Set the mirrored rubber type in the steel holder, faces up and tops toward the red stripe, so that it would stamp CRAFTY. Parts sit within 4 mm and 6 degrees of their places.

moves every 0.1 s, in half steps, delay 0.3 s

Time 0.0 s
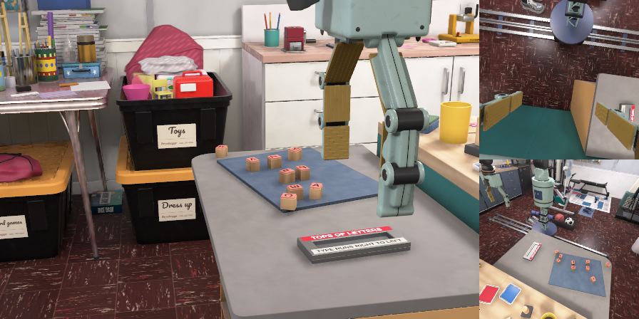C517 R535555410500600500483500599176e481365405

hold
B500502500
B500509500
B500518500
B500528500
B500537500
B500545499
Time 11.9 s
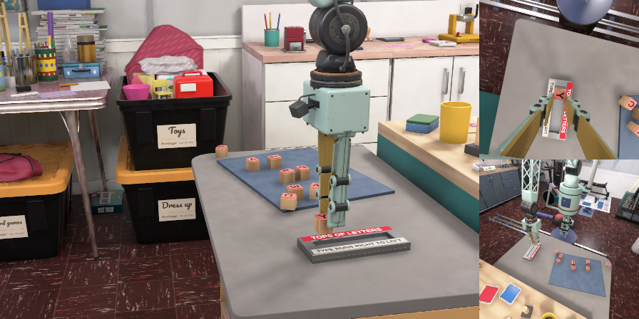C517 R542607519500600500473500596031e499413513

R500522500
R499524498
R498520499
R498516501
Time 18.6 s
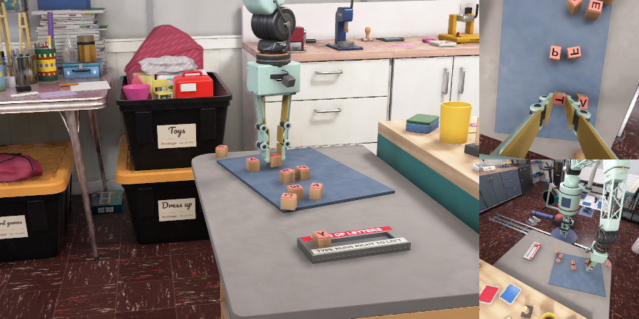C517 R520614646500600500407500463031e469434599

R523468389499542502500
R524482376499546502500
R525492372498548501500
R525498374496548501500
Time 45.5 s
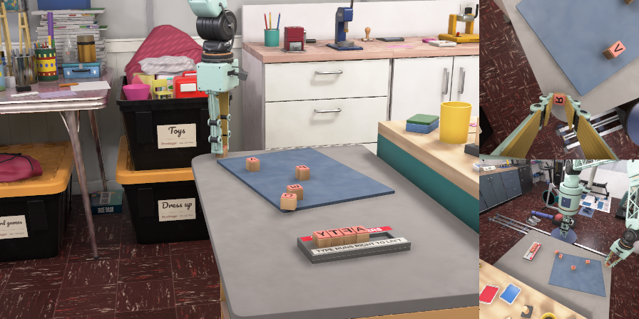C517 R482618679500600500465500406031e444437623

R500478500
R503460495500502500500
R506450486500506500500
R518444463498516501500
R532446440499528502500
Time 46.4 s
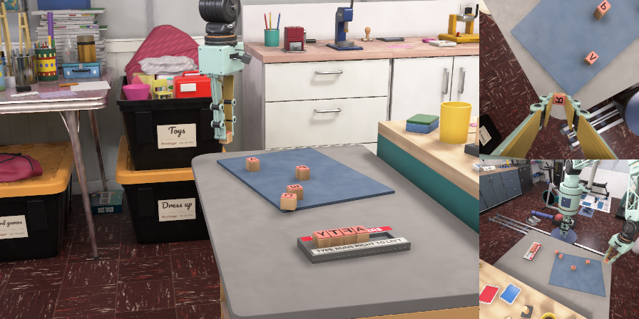C517 R487604670501600501451501413031e445425616

R566500376496558501500
R566500376496558499500
R566500376496558499500
R566502376498556499500
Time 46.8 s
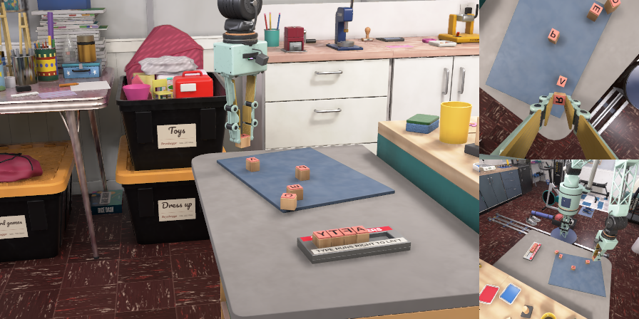C517 R499602648500600501424501435031e457417602

R564500377498556501500
R564500377498558501500
R566500376496558499500
R567500376496556499500
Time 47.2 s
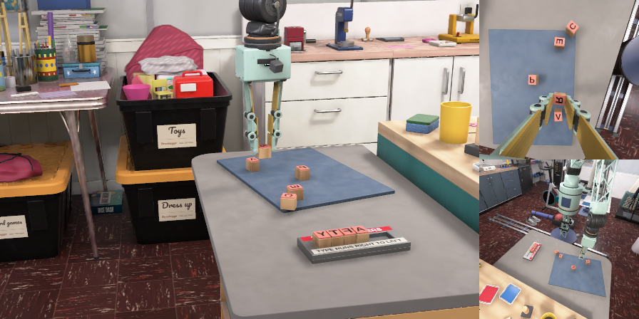C517 R514602620500600501403500476031e469414586

R566500376496556499500
R566500376498556499500
R566500376498558499500
R566500376498558499500
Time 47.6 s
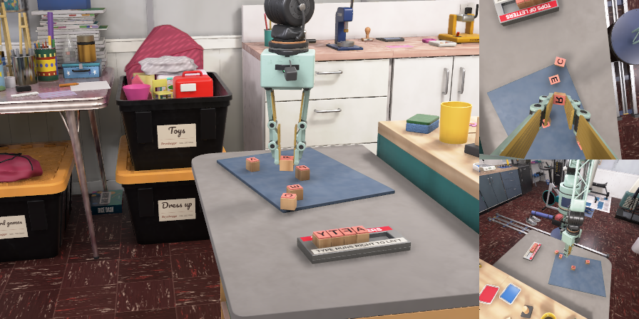C517 R526602597499600501401499513031e480412569

R566500378498556499500
R566500378496556499500
R566502376496556499500
R566506376498556499500
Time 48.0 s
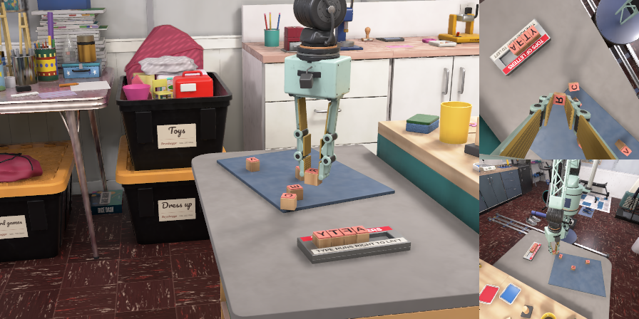C517 R540602571499600501415498552031e490413550

R563512381497554497500
R557516391497552497500
R545518414497542497500
R534518438497528497500
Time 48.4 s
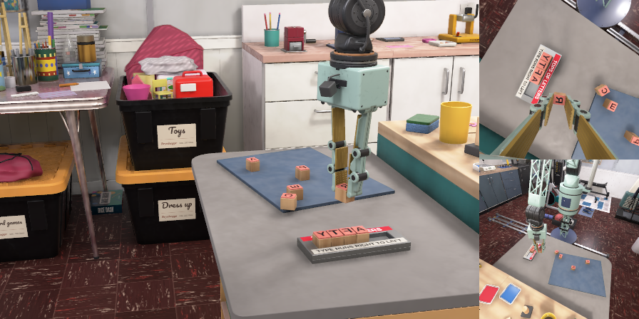C517 R555603543498600501447498585031e497415531

R519516465497516497500
R509512487
R501506498
hold
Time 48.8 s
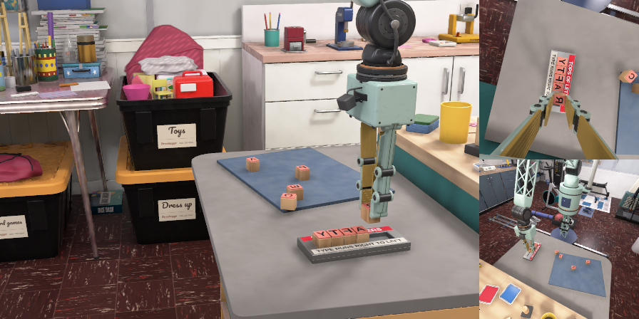C517 R564606526499600501471499596031e503421517

R501500502
hold
hold
hold
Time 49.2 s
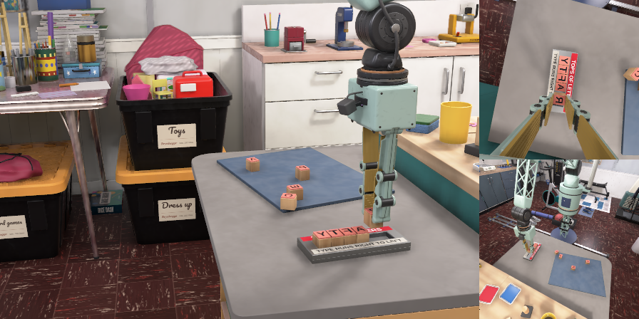C517 R564607525500600500473500596031e503422516

R500506500
R500514500
R500520500
R500522500
R500524500
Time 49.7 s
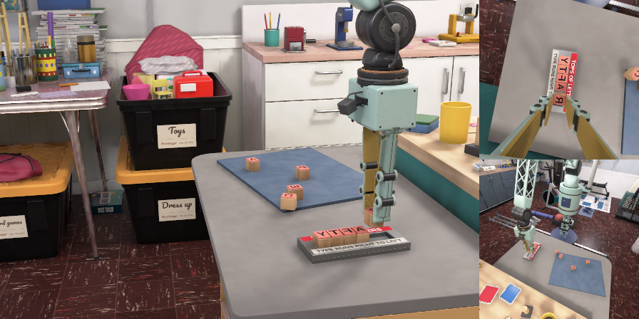C517 R565608525500600500473500596031e503422516

R498522501
R498518501
R498514501
R500514500
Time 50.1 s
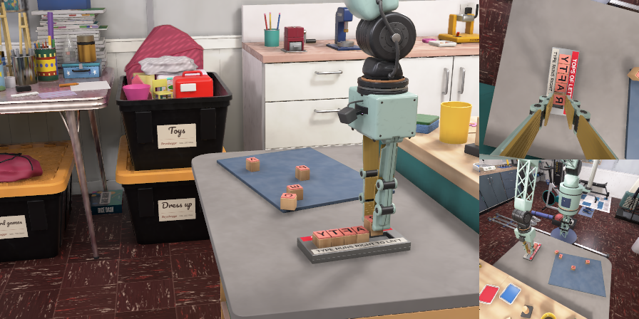C517 R565612525500600500472500596031e505426517

R499512498
R498506499
R498504499
R498502501
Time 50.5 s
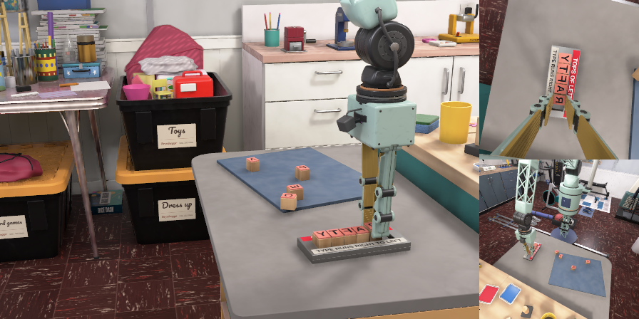C517 R564616525500600500473500596031e506429517

hold
hold
R500502500500500500510
R500502500500500500508
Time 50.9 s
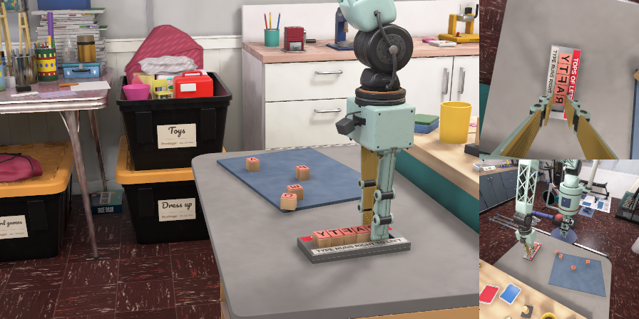C517 R564616525501600500473500596031e506429517

hold
hold
R500494500500500500507
R500484500
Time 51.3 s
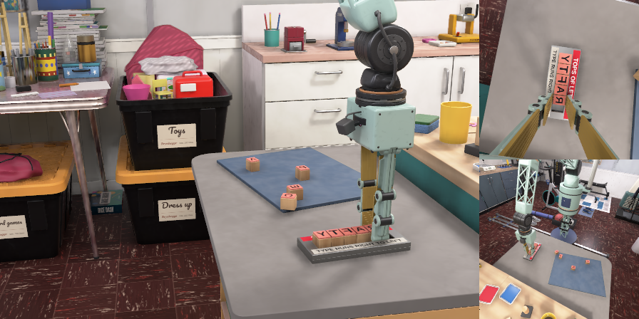C517 R564617525500600500472500596041e506429517

R498470501
R497456503
R491450513500492500500
R481448527501482502500
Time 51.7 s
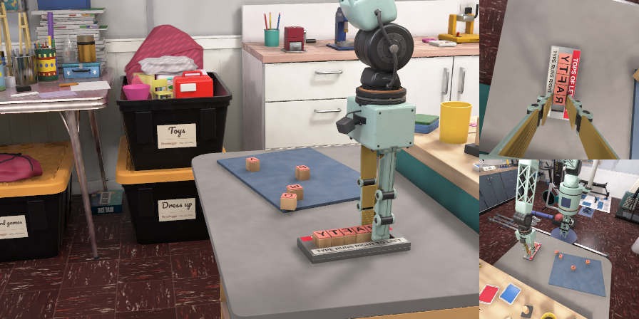C517 R564615525500600500472500596040e506428517

R462458547499470502500
R445472566499458502500
R433486583500448500500
R427496591501442502500
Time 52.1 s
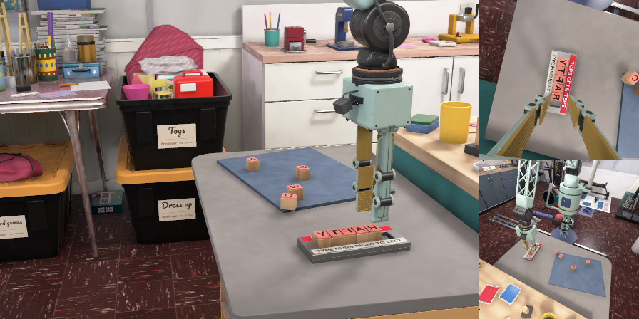C517 R562606528501600500467500594048e502420518

R423502594501440502500
R424506596499440502500
R425514591501442502500
R428520588501446504500
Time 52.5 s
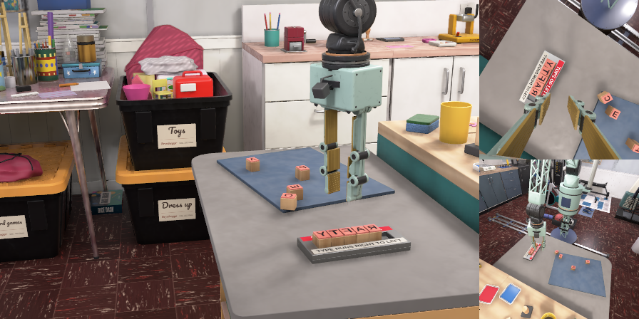C517 R551602541501600500441501580048e496412530

R438524573501452504500
R454524557501464502500
R469520536502476501500
R485516519
